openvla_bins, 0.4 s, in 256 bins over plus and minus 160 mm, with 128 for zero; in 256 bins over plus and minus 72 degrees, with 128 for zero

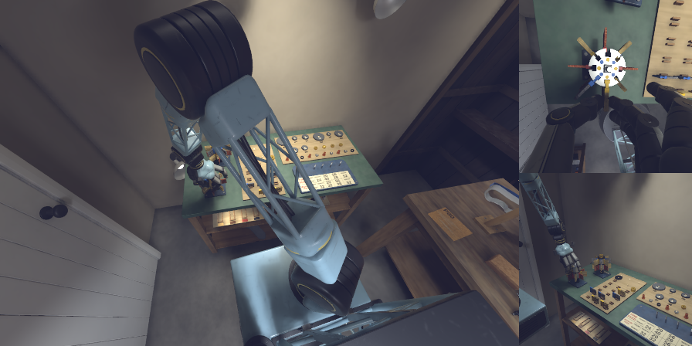R -244 53 918, 7 51 86, 98 -19 3, 3, tips 0 -13 176, 30 79 178, 0 13 178, -30 19 178. Camera 903, 0 -62 -79

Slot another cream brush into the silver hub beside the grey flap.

128 130 130 128 128 128 0 128 128 128 128 128 128 128 128 128 128 128 128
